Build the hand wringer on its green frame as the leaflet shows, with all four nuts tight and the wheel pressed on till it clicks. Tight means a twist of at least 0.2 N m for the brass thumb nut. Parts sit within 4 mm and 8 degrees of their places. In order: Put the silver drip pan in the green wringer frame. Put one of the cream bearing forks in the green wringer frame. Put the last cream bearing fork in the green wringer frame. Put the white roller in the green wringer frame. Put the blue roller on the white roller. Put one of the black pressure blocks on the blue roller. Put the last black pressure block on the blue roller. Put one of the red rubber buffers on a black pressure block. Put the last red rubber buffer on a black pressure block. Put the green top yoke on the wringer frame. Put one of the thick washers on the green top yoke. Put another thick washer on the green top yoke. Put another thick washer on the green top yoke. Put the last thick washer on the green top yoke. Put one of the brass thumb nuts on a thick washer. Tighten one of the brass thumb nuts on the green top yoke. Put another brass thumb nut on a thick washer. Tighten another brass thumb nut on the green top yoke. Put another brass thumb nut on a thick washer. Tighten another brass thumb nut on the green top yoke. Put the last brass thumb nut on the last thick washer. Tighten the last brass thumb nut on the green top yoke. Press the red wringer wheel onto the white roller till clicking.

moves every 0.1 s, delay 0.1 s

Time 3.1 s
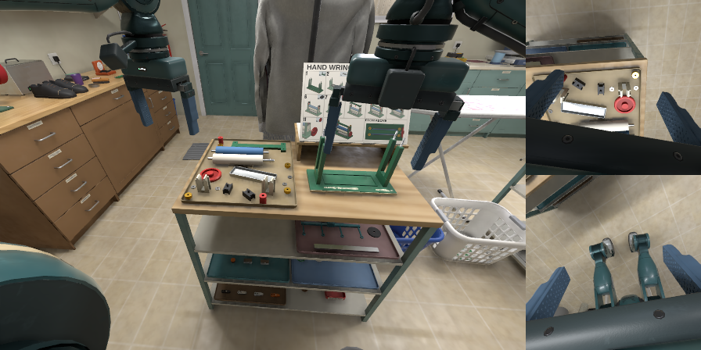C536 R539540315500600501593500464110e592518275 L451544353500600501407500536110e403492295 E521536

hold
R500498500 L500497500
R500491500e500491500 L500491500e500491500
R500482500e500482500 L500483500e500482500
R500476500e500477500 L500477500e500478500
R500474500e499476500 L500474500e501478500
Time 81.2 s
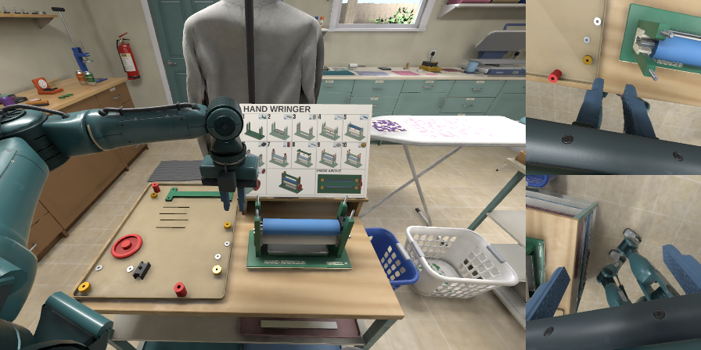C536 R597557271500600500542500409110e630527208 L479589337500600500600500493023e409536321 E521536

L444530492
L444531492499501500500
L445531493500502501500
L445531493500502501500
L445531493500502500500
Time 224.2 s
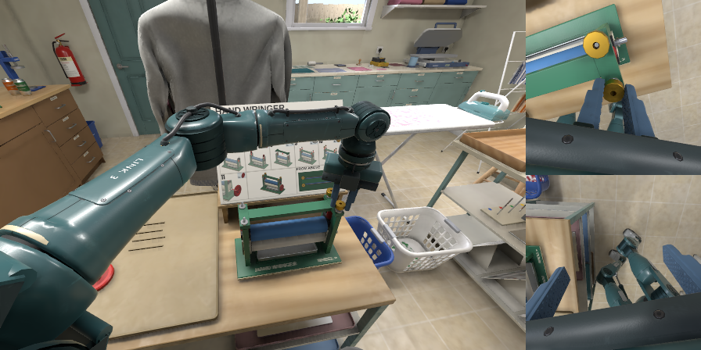C536 R596555271500600500542500409110e630525208 L547591342500600501589500455022e473538327 E521536

L500500501500554500500
L500500501500537500500
L500500501500515500500
hold
hold
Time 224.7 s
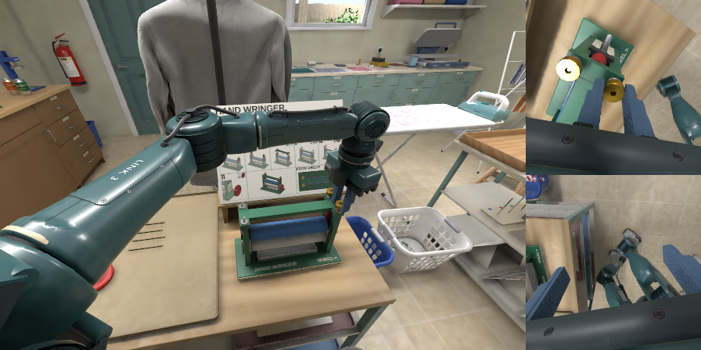C536 R596555271500600500542500409110e630525208 L547591342501600500543500410022e473539327 E521536

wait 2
L500500501500499500514
L500500501500499500508
hold
L500500499500483500500e501496500
L500500499500460500500
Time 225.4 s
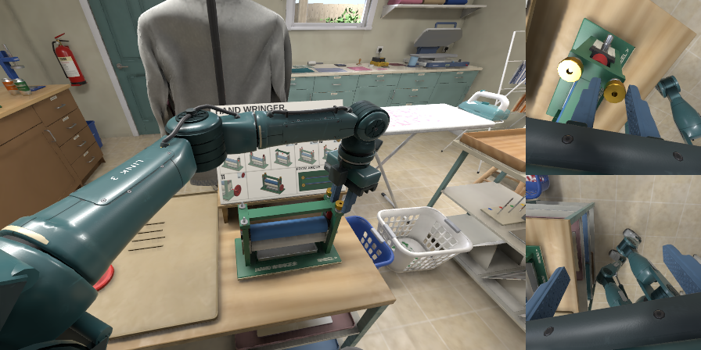C536 R596555271500600500542500409110e630525208 L547591342501600500544500410030e473539327 E521536

L500500500500448500500
L500501500500445501500
L500500500500444501500e503498499
L500500500500444500500
L500500500501444500500
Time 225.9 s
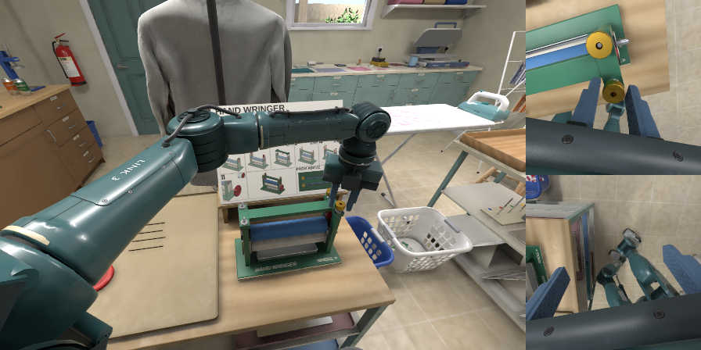C536 R596555271500600500542500409110e630525208 L547592342499600500598501480030e473538326 E521536

L500501500500445500500e501499500
L500500500500445500500
L500500500500444500500
L500500500500444500500e501499500
L500499500500444500500
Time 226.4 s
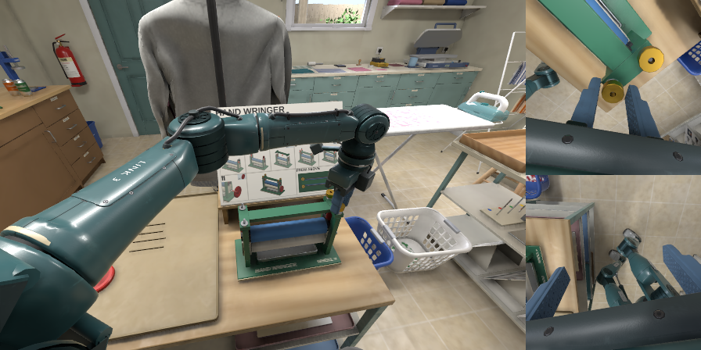C536 R596556271500600500542500409110e630526208 L547593342499600500566501575030e474539327 E521536

L500500500500444500500
L500501500500444500500e501499500
L500500500500444500500
L500499500500445500500
L499499499500445500500e501497501
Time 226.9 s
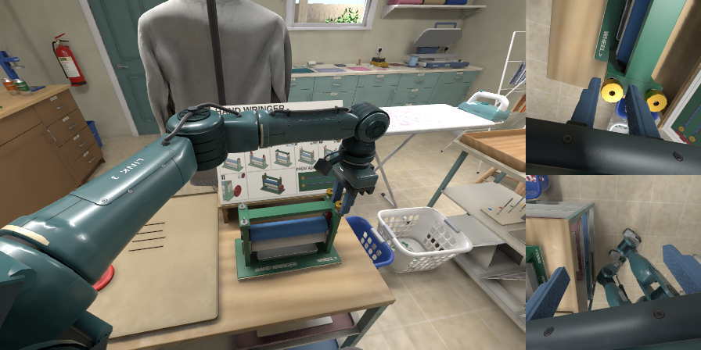C536 R597556271500600500542500409110e630525208 L547592342500600499477500597030e473538326 E521536

L499501499500444501500
L500501500500444500500
L501501500500444500500e499498499
Re499502501 L500499500500444500500
L500499500500444500500
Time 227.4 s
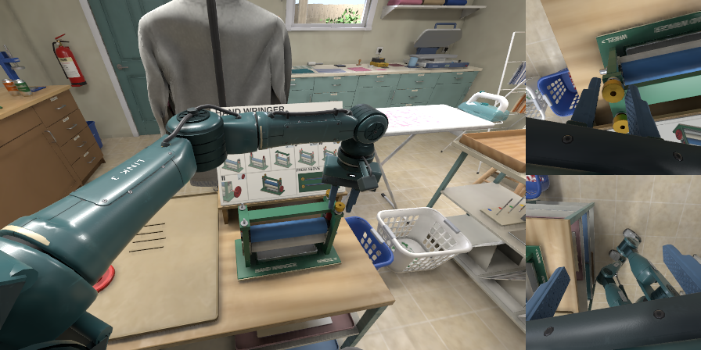C536 R597556271500600500542500409110e630525208 L547592342500600499402500517030e473537327 E521536

L500499500500444500500
L500501500500444500500
L500500501501445500500
L500500500501446500470e500497500
L500500500500461500500
